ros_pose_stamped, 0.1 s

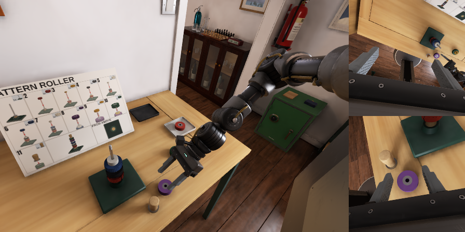R 388 -175 59, 25 70 -67, 94 -34 0, 60. L 570 158 513, 0 0 -100, 0 -100 0, 110. Camera 205 89 582, 45 -64 -62, -76 -64 11
right_pose: {position: {x: 0.3880, y: -0.1749, z: 0.0591}, orientation: {x: -0.749, y: -0.523, z: -0.333, w: 0.233}}
right_gripper: {position: 0.0603}
left_pose: {position: {x: 0.5705, y: 0.1577, z: 0.5132}, orientation: {x: -1.000, y: 0.000, z: 0.001, w: 0.000}}
left_gripper: {position: 0.1100}

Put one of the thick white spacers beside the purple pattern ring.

right_pose: {position: {x: 0.4174, y: -0.1585, z: 0.0929}, orientation: {x: -0.749, y: -0.523, z: -0.333, w: 0.233}}
right_gripper: {position: 0.0513}
left_pose: {position: {x: 0.5708, y: 0.1583, z: 0.5130}, orientation: {x: -1.000, y: -0.001, z: 0.001, w: 0.000}}
